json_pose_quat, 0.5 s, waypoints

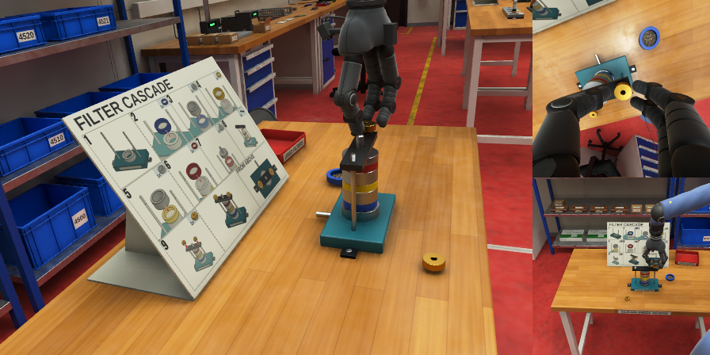R 773 -133 1015, 0 0 -100, -78 -62 1, 33, tips 0 -29 177, 15 27 178, -15 27 178. Base. Camera 1040 574 1254, -11 -90 -41, -98 16 -9
{"arm": {"position": [0.773, -0.133, 1.015], "rotation": [0.003, 0.901, -0.435, -0.001], "gripper": 0.033, "thumb": [0.000, -0.029, 0.177], "index": [0.015, 0.027, 0.178], "middle": [-0.015, 0.027, 0.178]}, "base": [0.000, 0.000, 0.000]}

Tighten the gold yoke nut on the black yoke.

{"arm": {"position": [0.771, -0.131, 1.014], "rotation": [0.002, 0.998, 0.065, 0.000]}}
